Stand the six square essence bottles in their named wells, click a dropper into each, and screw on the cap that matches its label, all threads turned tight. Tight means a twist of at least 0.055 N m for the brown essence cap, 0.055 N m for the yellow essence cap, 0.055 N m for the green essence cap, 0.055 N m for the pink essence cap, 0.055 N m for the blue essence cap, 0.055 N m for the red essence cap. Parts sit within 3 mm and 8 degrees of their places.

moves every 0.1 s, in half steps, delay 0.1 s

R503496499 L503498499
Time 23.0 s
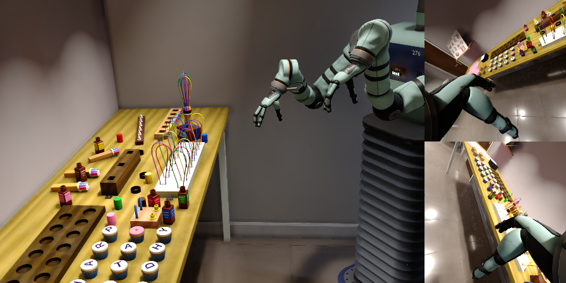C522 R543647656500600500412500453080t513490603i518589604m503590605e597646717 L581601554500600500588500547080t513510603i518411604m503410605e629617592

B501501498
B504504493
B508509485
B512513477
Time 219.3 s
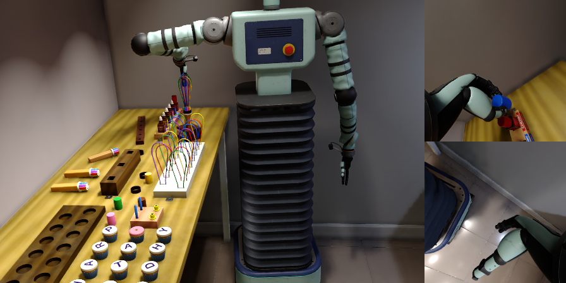C522 R640758745475570433528572564080t513490603i518589604m503590605e632647726 L454645822500600500510500401019t514477604i520445605m505446605e421582736

L457502467487464498500
L445510456488456497500
L444526454486452496500
L449540457487454494500
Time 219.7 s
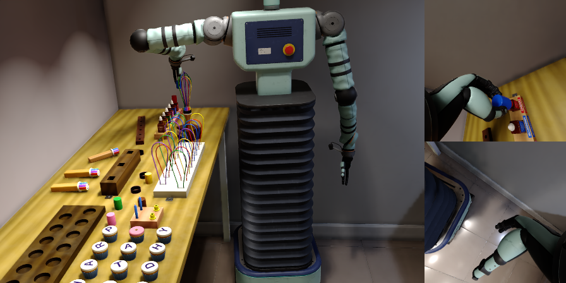C522 R640758745475570433528572564080t513490603i518589604m503590605e632647726 L444648814504599491538490408019t514477604i520445605m505446605e420578732

L467542474489462495500
L487536491489474495500
L497520501492488497500
hold
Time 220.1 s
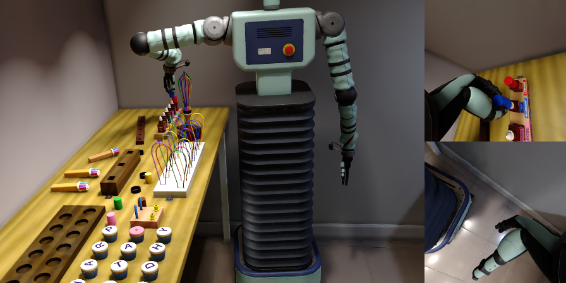C522 R640758745475570433528571564080t513490603i518589604m503590605e632647726 L438657809512598484559480422019t514477604i520445605m505446605e421583732

L503498499
hold
L501498498502500501500
L498506499507500504500
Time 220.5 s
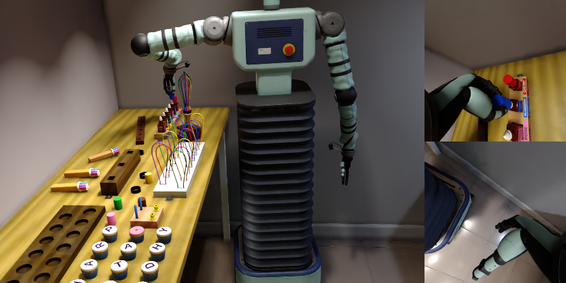C522 R640758745475570433528572564080t513490603i518589604m503590605e632647726 L438657809512598484559480422019t514477604i520445605m505446605e421583732

L497514498510500507500t500489497
L499520497
L501522498
L503518499
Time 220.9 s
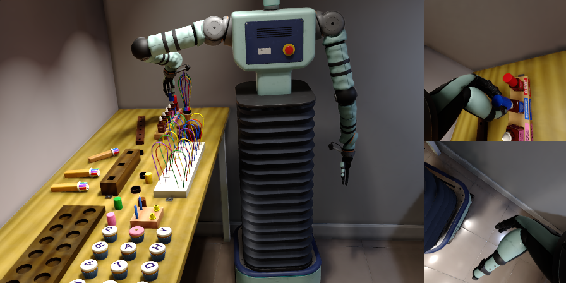C522 R640758745475570433528572564080t513490603i518589604m503590605e632647726 L437661808509599489560486421019t513477604i520445605m505446605e422588730

L503514499
L502512501
L502508501
L502506501500510500500
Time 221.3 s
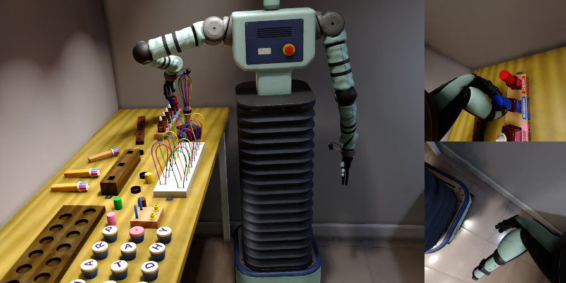C522 R640758745475570433528572564080t513490603i518589604m503590605e632647726 L437665808509599489560486421019t513477604i520445605m505446605e422591730

L502504501500526500500
L503500499498556499500
L504500501496586499500
L506500502496594499500
